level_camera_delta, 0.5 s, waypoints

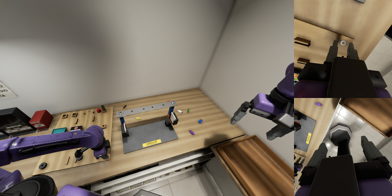R 363 326 197, 0 100 0, 84 0 -55, 94. L -237 646 221, 0 100 0, 35 0 -94, 28. Base. Camera 684, 0 69 73, 100 0 0

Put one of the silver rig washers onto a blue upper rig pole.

R500500500 L500518500 B500500500
